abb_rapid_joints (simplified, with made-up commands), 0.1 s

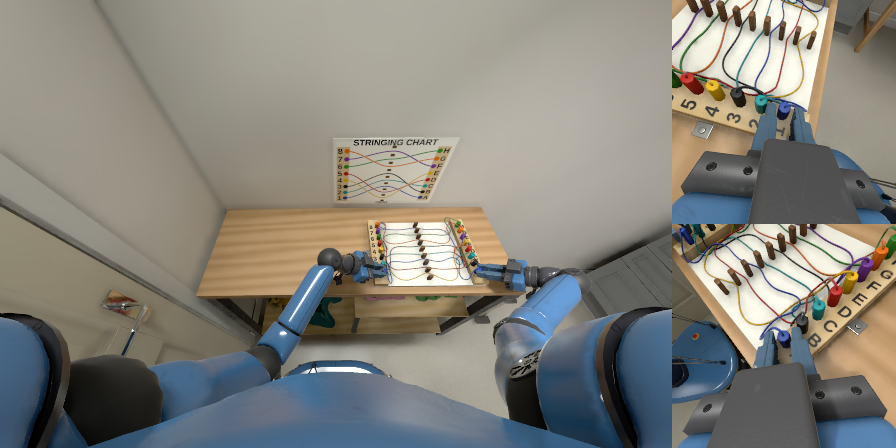R joints 59 31 55 49 -108 -109, 452 -525 858, 44 67 -59, 83 -56 -1, 20. L joints -30 7 90 44 -65 -59, 453 -163 859, 12 -80 -59, -99 -14 0, 21. Torso joints 679. Base. Camera 105 -1 1597, 60 -1 -80, -1 -100 0
T_ROB_R: MoveAbsJ [59.3,31.1,54.6,49.5,-107.7,-109.0], v10, fine, tool0;
T_ROB_R: g_MoveTo 20.5;
T_ROB_L: MoveAbsJ [-30.0,7.1,90.4,44.1,-65.3,-59.1], v10, fine, tool0;
T_ROB_L: g_MoveTo 20.7;
Set_torso [679.1];
Set_base [0.0,0.0,0.0];

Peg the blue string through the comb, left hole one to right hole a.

T_ROB_R: MoveAbsJ [61.3,32.9,53.3,51.0,-110.0,-109.5], v150, fine, tool0;
T_ROB_L: MoveAbsJ [-28.2,5.5,96.2,43.6,-69.4,-57.1], v300, fine, tool0;
Set_base [0.0,-0.1,0.0];
